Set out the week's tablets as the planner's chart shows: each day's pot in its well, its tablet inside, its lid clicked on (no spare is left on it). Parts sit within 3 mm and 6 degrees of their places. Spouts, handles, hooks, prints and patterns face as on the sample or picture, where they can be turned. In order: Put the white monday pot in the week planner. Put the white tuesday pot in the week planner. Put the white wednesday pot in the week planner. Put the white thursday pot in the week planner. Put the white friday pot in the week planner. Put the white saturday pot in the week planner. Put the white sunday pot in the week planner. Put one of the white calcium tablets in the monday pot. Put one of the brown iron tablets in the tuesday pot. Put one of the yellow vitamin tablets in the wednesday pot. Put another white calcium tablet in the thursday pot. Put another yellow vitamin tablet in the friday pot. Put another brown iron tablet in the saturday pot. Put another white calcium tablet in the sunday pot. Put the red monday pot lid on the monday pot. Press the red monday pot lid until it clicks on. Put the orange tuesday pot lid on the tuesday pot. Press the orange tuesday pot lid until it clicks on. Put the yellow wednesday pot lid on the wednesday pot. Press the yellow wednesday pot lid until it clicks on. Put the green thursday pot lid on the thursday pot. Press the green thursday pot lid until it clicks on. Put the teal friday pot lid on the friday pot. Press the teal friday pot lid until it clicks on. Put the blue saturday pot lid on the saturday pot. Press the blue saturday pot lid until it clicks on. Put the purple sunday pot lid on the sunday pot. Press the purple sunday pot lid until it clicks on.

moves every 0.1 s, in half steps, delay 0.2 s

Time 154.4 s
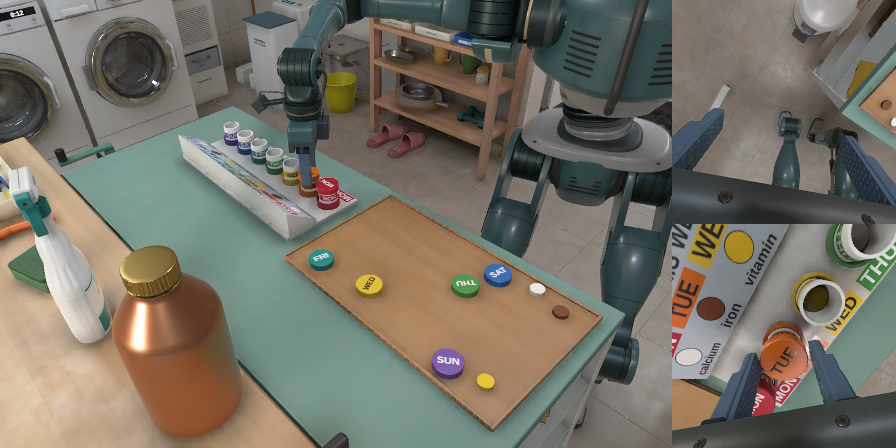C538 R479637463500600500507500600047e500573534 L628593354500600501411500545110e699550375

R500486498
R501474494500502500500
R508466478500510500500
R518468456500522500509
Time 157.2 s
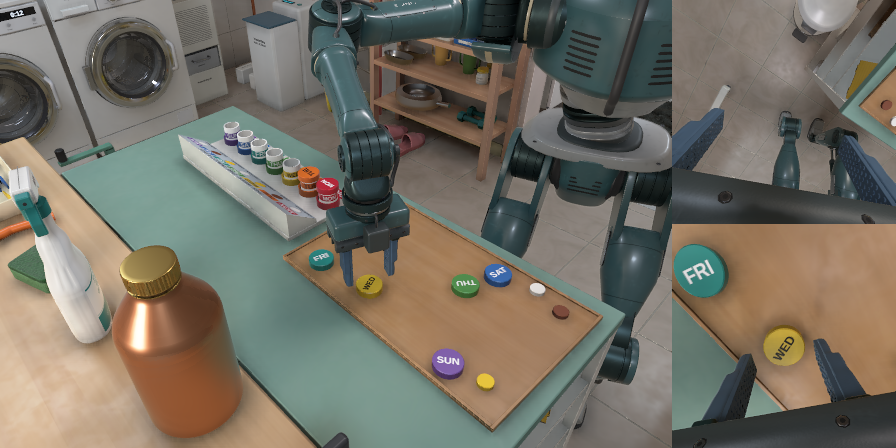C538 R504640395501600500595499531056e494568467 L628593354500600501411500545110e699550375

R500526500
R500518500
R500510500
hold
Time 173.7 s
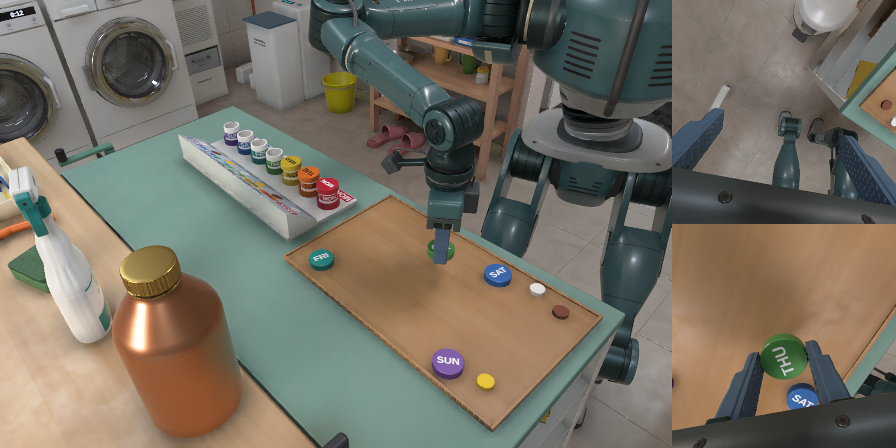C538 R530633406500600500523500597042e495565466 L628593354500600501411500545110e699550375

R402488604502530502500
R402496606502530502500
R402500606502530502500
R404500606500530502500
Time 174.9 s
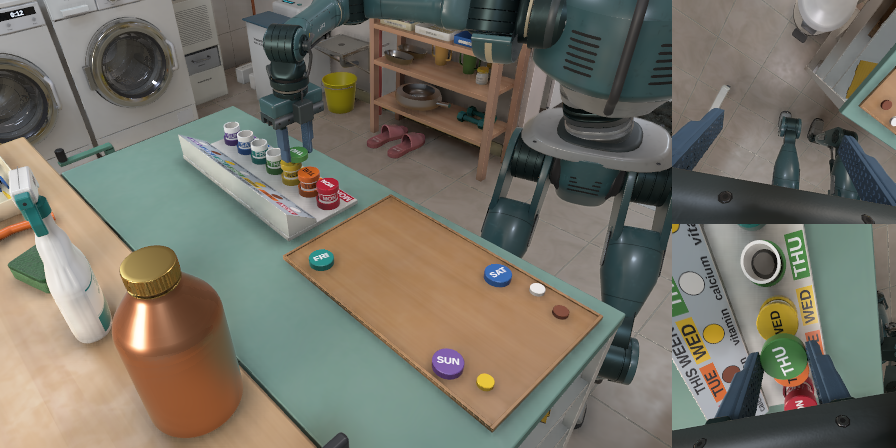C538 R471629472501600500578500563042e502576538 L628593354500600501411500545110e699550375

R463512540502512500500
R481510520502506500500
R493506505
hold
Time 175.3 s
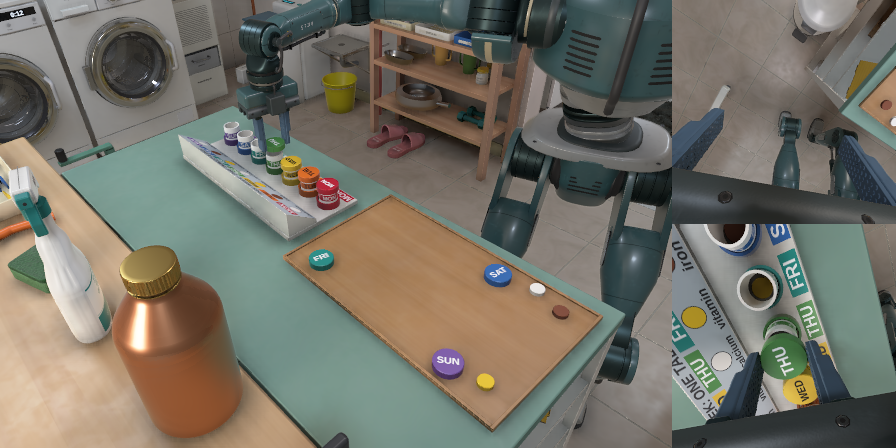C538 R460632484501600500585499553042e506578543 L628593354500600501411500545110e699550375

hold
hold
R502506498
R501512496
R501516496
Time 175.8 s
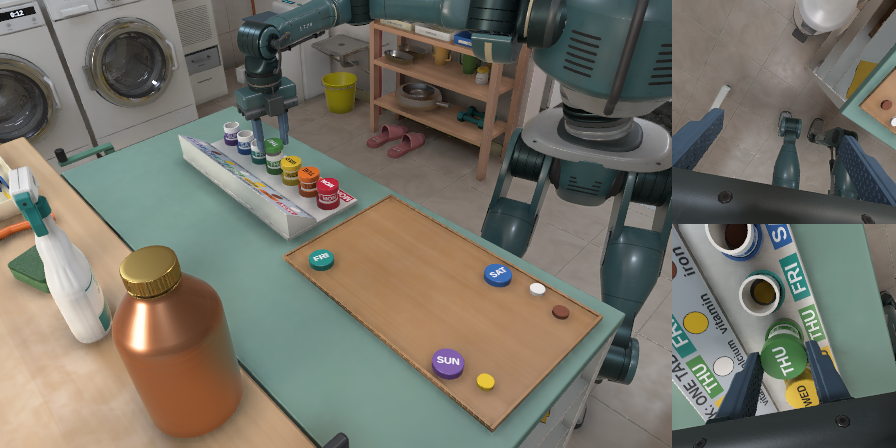C538 R460632485500600500585500553042e506578543 L628593354500600501411500545110e699550375

R500514498
R500514500
R500512500
hold
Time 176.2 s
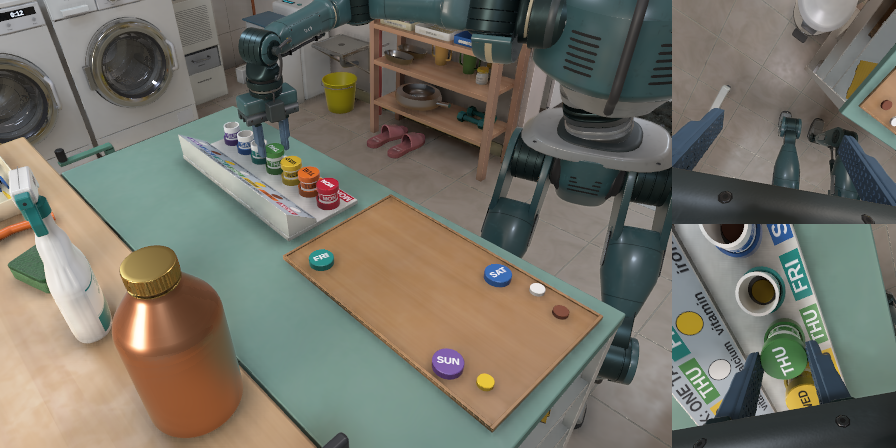C538 R460635484500600500585500553042e506577542 L628593354500600501411500545110e699550375

R498508500500500500505
hold
hold
hold
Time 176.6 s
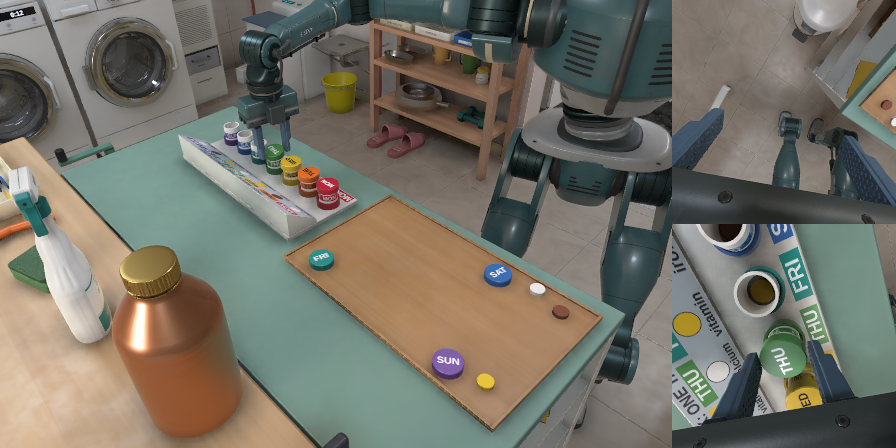C538 R460636484500600500585499553047e506577542 L628593354500600501411500545110e699550375

hold
R500492500
R500486500
R502482500
R500484500500500500480
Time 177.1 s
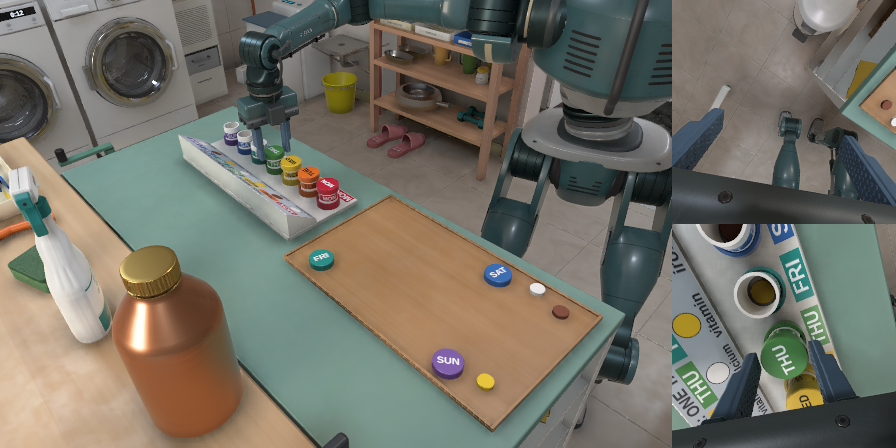C538 R460636484500600500585500553047e506577542 L628593354500600501411500545110e699550375

R500488500
hold
hold
hold
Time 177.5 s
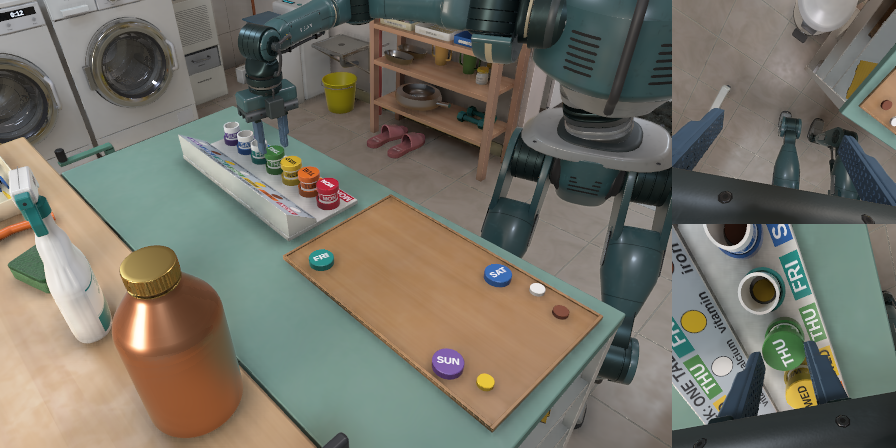C538 R460633484500600500585500553034e506577543 L628593354500600501411500545110e699550375

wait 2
R498508502
R498516502
R499524504
R500528502
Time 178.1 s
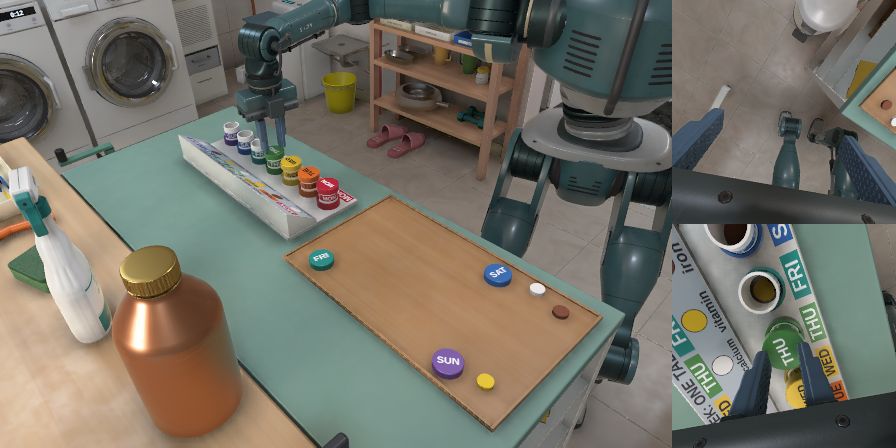C538 R460634484500600500585500553027e506577543 L628593354500600501411500545110e699550375

R499536504500500500500
R499542504
R499544504
R499546504
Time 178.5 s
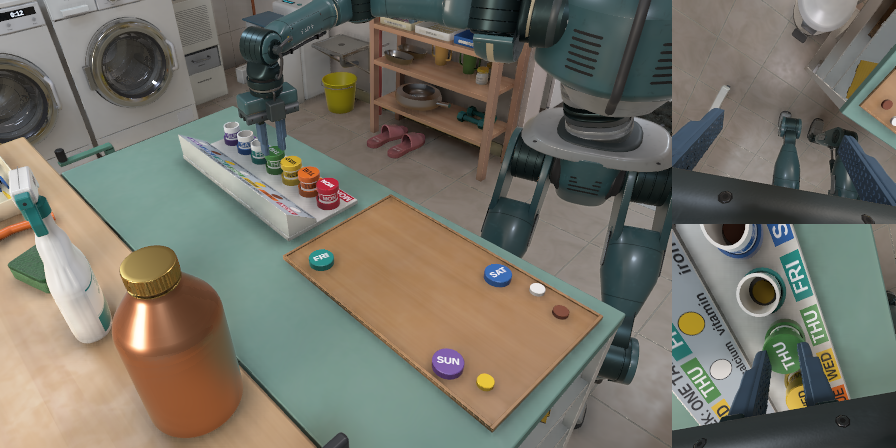C538 R460635484499600499585501553027e506577543 L628593354500600501411500545110e699549375

hold
R499544504
R499532504
R499518504e502510502
R499506504
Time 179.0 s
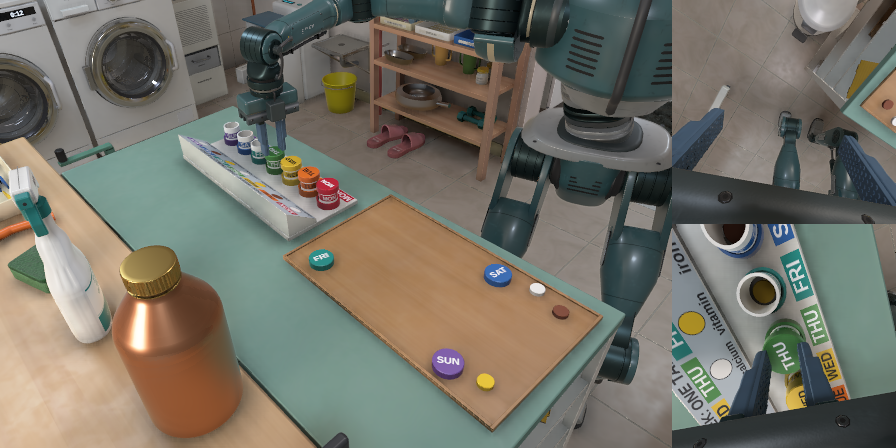C538 R460635484499600500585501553027e506577543 L629594354500600501411500545110e699550375

R501496504
R500492502
R500492500500500500521
hold
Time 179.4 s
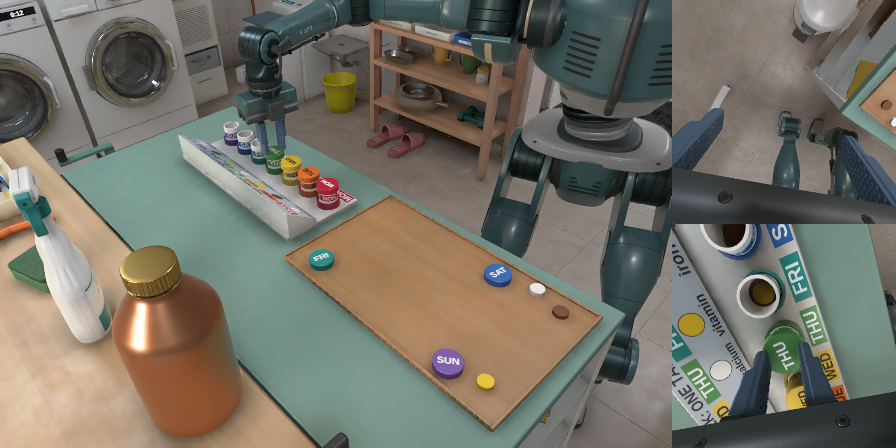C538 R460634485500600500585500553027e506578543 L628593354500600501411500545110e699550375

hold
hold
hold
hold
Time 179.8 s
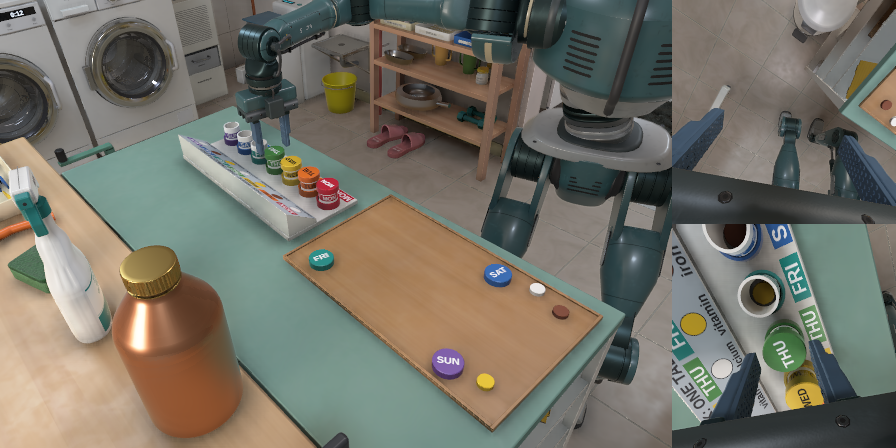C538 R460633485500600500585500553048e506578543 L628593354500600501411500545110e699550375

hold
R500510500
R500520500
R500520500
R500512500
hold
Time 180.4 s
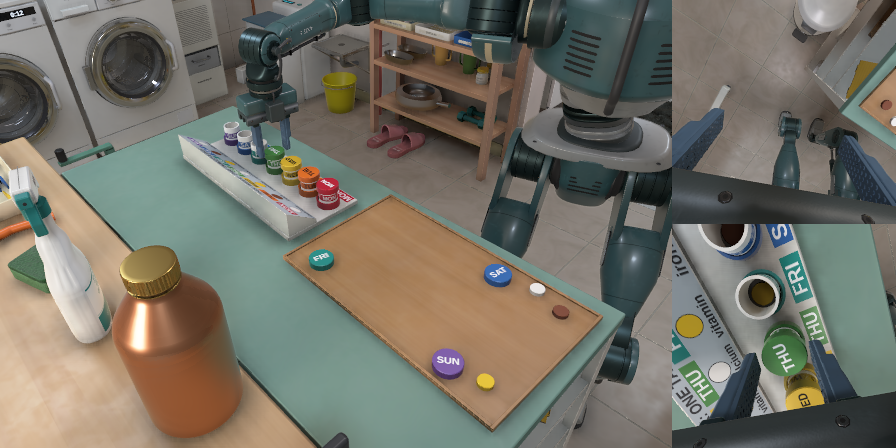C538 R460636484500600500585500553048e506578543 L628593354500600501411500545110e699550375

hold
R500500500500500500492
hold
hold
hold
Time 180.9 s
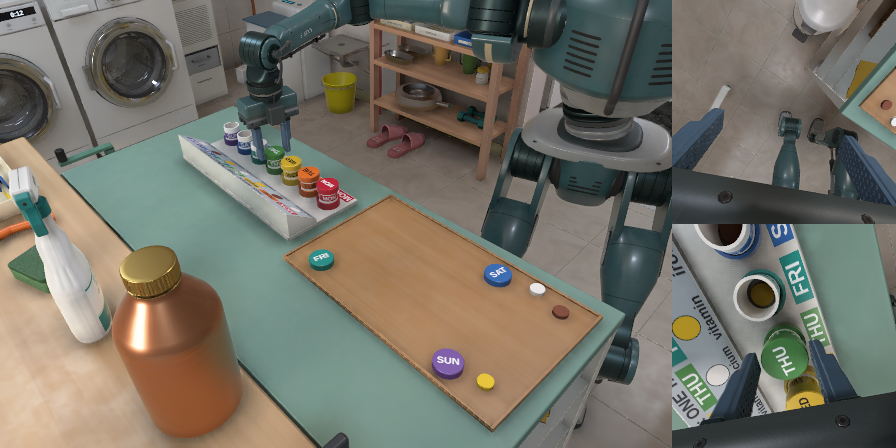C538 R460637484500600500585500553043e506578543 L628593354500600501411500545110e699550375

hold
R500496500
R500490500
R500488500
R500490500
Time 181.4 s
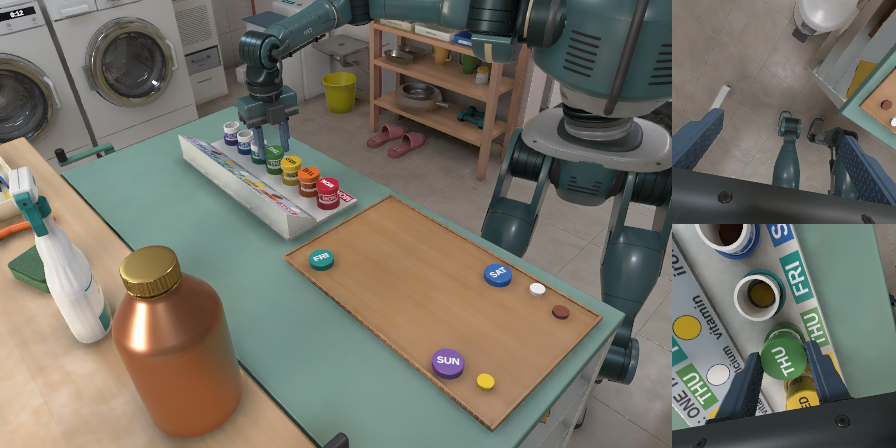C538 R460636484500600500585500553042e506577543 L628593354500600501411500545110e699550375

hold
hold
hold
R500506500500502502500
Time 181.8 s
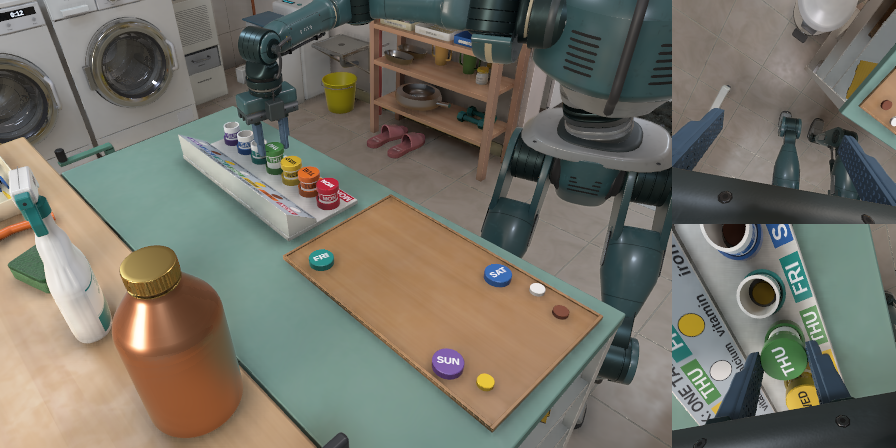C538 R460634484500600500585500553042e506577543 L628593354500600501411500545110e699550375

R502512500500504502500
R502514500500504500500
R500510500500504500506
R500506500
R500500500
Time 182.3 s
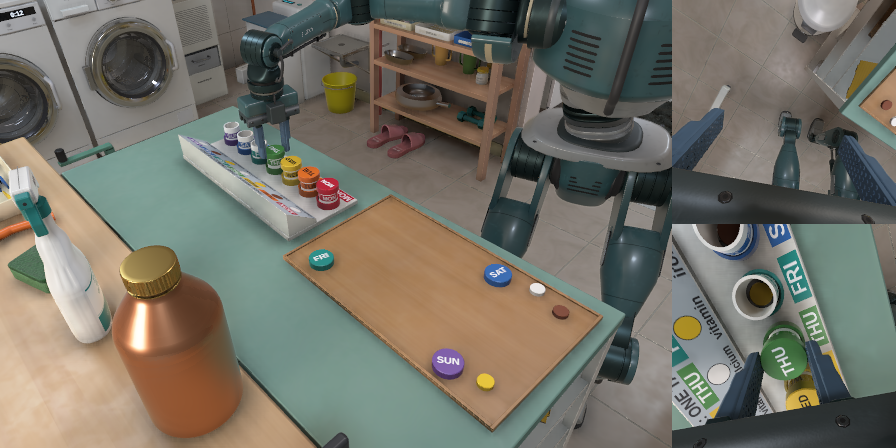C538 R460636484500600500586500551042e506577543 L628593354500600501411500545110e699550375

R500486500
R502470498
R505460485500506500500
R512458467498516500509
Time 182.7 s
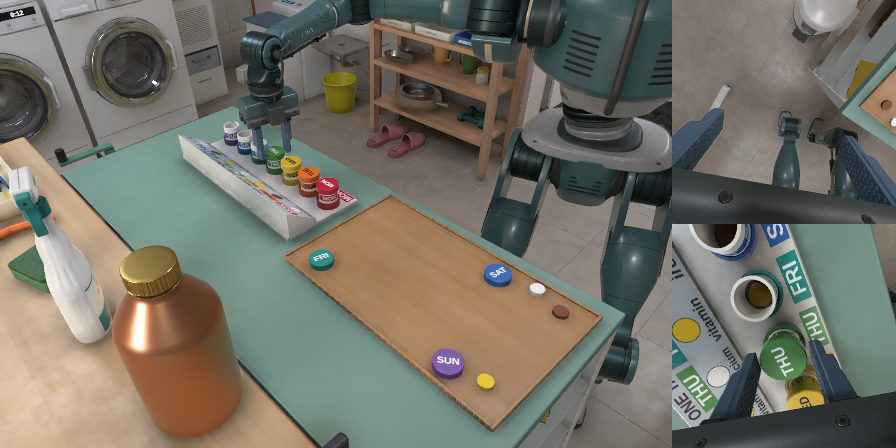C538 R460636484500600500587500550048e506577543 L628593354500600501411500545110e699550375

R522470435498530500500
R532488404500542500500
R540498380500552500500
R546500369498558500500
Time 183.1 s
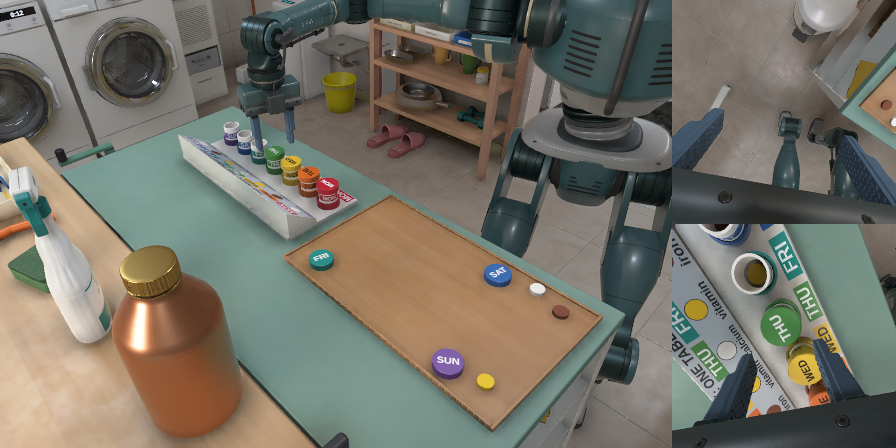C538 R463628477499600499592501540057e504576540 L628593354500600501411500545110e699550375

R548500367498560500500
R548500367498560498500
R548500367498560498500e472468385
R548500369498560500500
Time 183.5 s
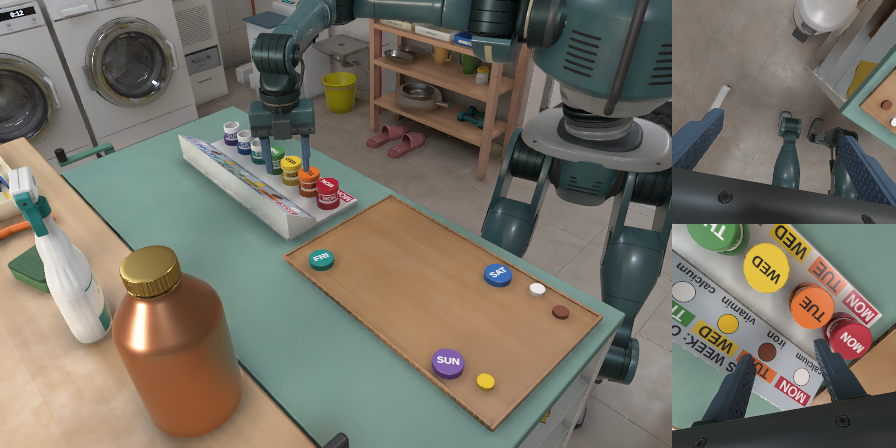C538 R471627451499600500600501501057e494571522 L628593354500600501411500545110e699550375

R544504378498556500500
R540516392498550500500
R528538423498536500500
R517554452498522500500
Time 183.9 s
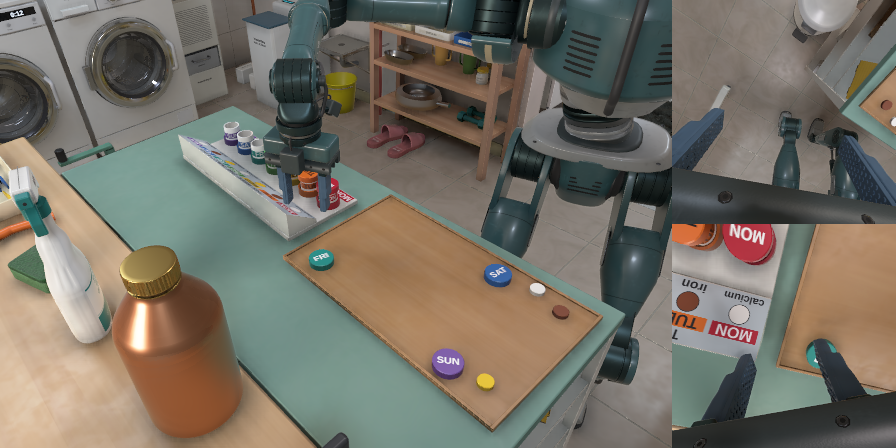C538 R481627424500600500591500459057e489565497 L628593354500600501411500545110e699550375

R506556478500512498500
R501546494
R500526500
hold
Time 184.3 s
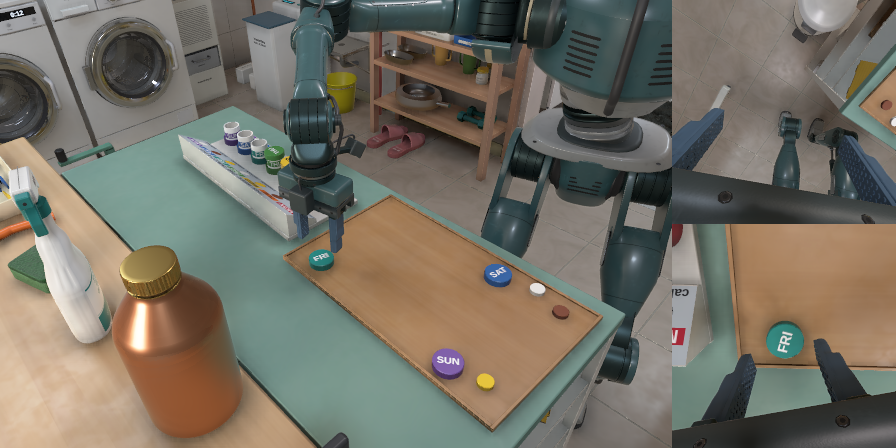C538 R485637412500600500582500443057e490567484 L628593354500600501411500545110e699550375

hold
hold
hold
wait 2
R498500502
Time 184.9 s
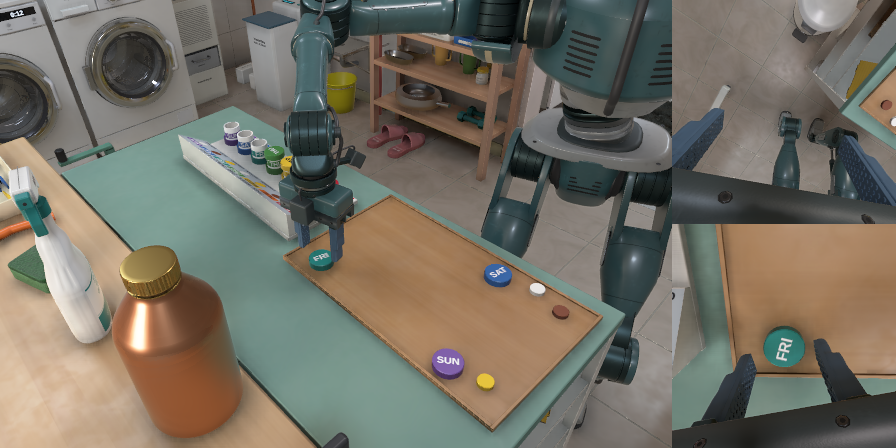C538 R485640412500600500582500442057e490568484 L628593354500600501411500545110e699550375

hold
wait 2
R502508498
R502516498
R502522500
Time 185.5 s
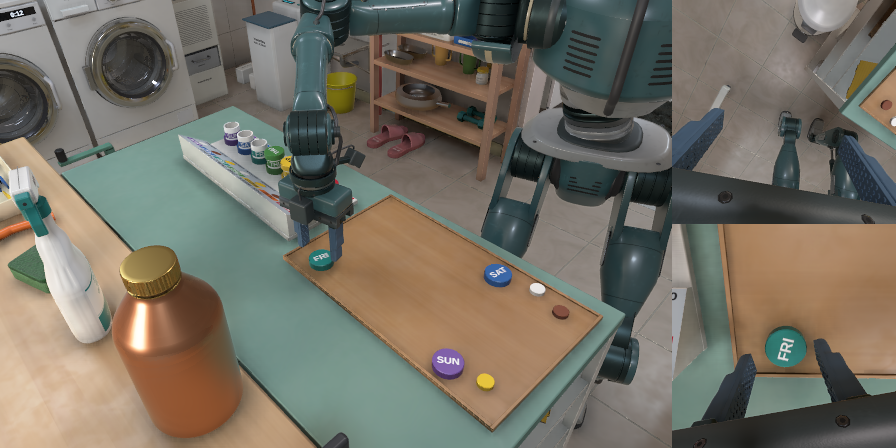C538 R484640412500600500582500442057e490568484 L628593354500600501411500545110e699550375

R502524500
R502518500
R500512500
hold
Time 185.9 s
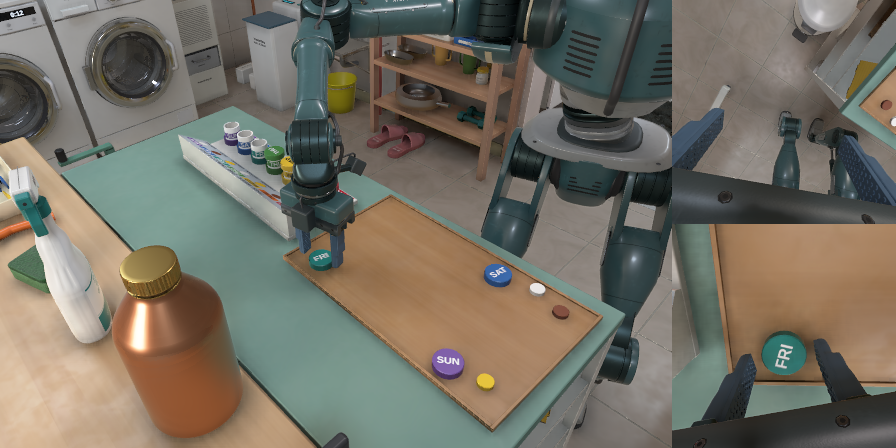C538 R485644412500600500582500442057e490570483 L628593354500600501411500545110e699550375

hold
R500500500500502500483
hold
hold
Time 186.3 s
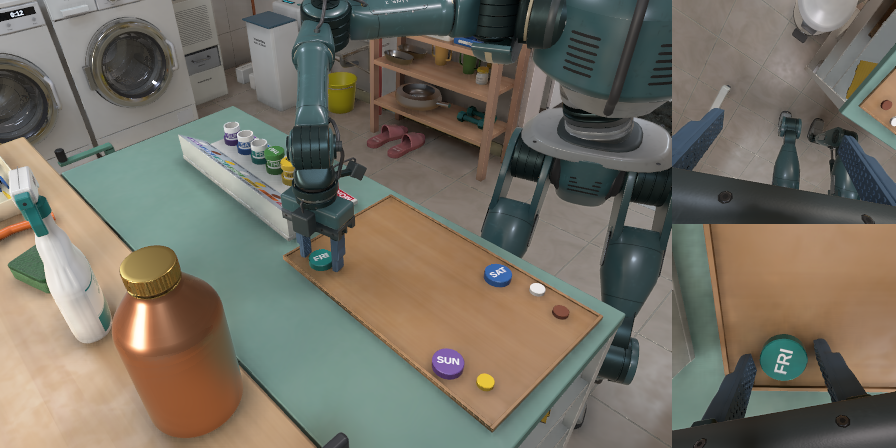C538 R485646412500600500582500442057e490570483 L628593354500600501411500545110e699550375

hold
hold
hold
R500482500
R500460502500498500500e500482508
